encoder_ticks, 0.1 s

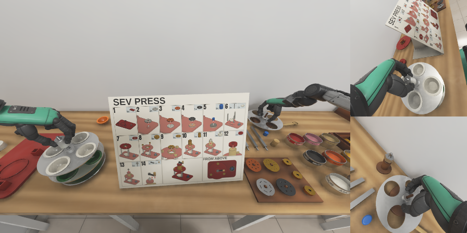R joints 89 63 -88 59 105 -49 -26, 625 -480 39, 0 0 -100, 97 26 0, 39, tips 15 20 124, 24 74 126, 6 74 125, -10 40 66, -21 39 60. L joints 58 109 -49 120 128 -60 -48, 377 354 148, 0 0 -100, -57 82 0, 16, tips 16 -32 124, 23 -62 125, 6 -64 125, -10 -43 56, -22 -42 51. Torso joints 235. Base. Head 0 32. Camera 148 0 437, 77 0 -64, 0 -100 0
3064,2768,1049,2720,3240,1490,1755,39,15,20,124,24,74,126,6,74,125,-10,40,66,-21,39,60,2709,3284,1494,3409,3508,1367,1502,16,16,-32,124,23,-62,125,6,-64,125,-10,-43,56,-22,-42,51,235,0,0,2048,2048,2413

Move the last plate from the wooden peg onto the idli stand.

3064,2768,1049,2720,3240,1490,1754,39,15,20,124,24,74,126,6,74,125,-10,40,66,-21,39,60,2703,3289,1468,3417,3504,1397,1484,1,18,-60,112,21,-50,120,5,-47,117,-10,-43,56,-21,-41,51,235,0,0,2048,2048,2413
